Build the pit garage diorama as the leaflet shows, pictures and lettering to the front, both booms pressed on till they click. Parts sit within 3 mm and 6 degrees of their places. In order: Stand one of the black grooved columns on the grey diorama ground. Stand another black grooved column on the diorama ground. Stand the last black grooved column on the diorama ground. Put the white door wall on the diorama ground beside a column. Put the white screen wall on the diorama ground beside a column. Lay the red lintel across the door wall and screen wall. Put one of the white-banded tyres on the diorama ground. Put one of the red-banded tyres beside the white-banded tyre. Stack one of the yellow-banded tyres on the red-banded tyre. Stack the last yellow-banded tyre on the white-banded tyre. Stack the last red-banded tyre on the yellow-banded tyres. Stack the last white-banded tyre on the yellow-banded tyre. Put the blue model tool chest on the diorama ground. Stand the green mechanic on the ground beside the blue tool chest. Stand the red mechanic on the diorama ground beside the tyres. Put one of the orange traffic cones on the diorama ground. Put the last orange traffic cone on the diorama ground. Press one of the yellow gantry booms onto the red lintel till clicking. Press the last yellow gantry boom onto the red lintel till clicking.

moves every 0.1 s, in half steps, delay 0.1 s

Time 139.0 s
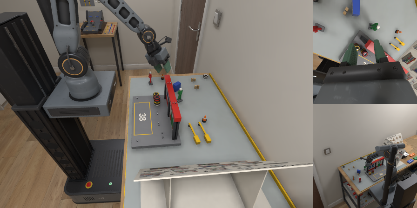C542 R514604430543590506581465452045e429504412

R585530533468434495500
R585534533467434493500
R584536532466434492500
R583536534466434492500
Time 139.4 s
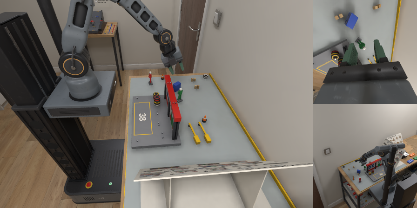C542 R532610438543590506590456506045e447511418

R580536538466434492500
R578538542467436491500
R578538546466436489500
R579540552465434487500
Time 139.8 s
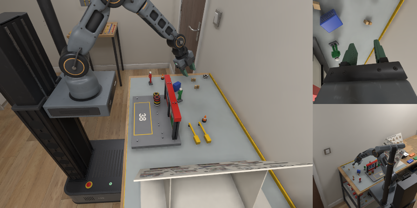C542 R550617446546589505570460559045e462521424

R576542559466436484500
R575544566466436484500
R574546576465438483500
R570548582469440481500
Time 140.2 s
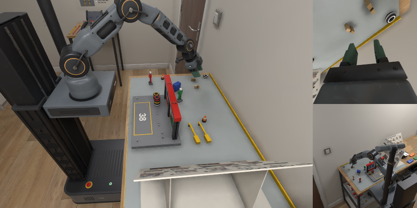C542 R566626459552585506529476593045e474536432

R561548585472446479500
R550542578479458479500
R536532560487472484500
R521520539494484489500
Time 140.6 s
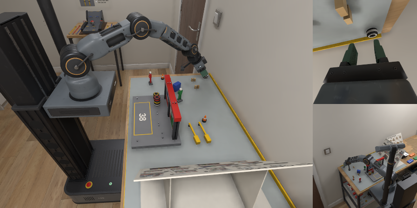C542 R580636477561579511488496599045e481556441

R510510515499492494500
R504504503
hold
hold
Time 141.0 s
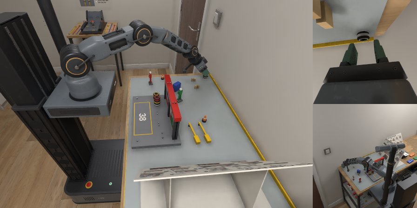C542 R583639482564576514479500598045e482563443

R509510500
R518520499
R519524501
R517520502
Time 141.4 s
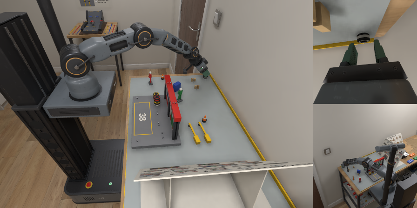C542 R584641483564576514480500598045e483567443

R513514502
R510512501
hold
hold
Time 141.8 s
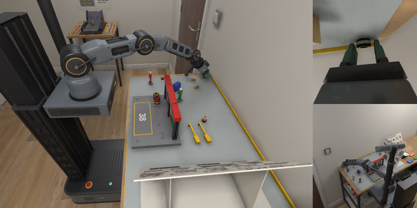C542 R587644483564576514480500598045e484575443

hold
hold
R500500500500500500460
R500500500500500500460
R500500500500500500460
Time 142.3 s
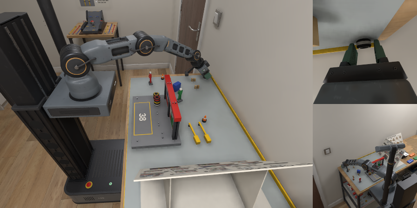C542 R587645483564576514480500598045e485575443

R500500500500500500460
hold
hold
R500496500
R499474498
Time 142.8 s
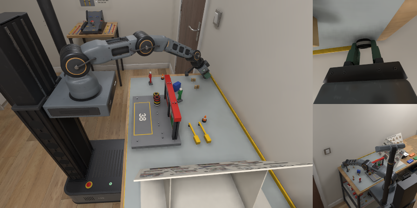C542 R587645483564576514480500598031e485575443

R494448497
R478424485
R457412471500502500500
R429416450500512500500
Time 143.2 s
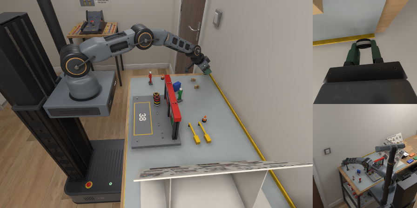C542 R586635482564576514479500598031e483563442

R408430437499524503500
R395450430499534503500
R391466427498540501500
R385478424498546501500
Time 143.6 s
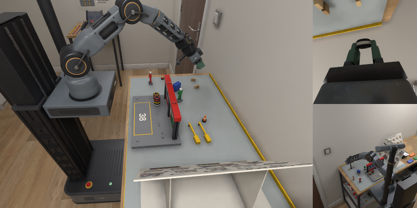C542 R567619470565576504495499600031e471535437

R382484423499550503500
R381490424500554500500
R376494424500556500500
R375500427498556501500
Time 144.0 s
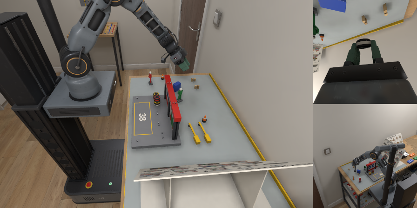C542 R542615453562576481530499595031e456519433

R374506428499556503500
R380516427499552503500
R389528422498546501500
R414540415498540501500
